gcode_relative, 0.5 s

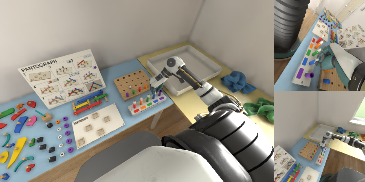R 361 -345 114, -2 3 -100, 11 99 3, 1, tips 15 35 124, 16 58 126, 7 45 62, -10 42 56, -22 41 51. Base. Head -29 54. Camera 68 -40 702, 50 -28 -82, -48 -88 1

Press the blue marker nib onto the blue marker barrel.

G91 G1 X-3.3 Y-0.2 Z-12.4 A0.1 B-0.3 C0.1 S0.0
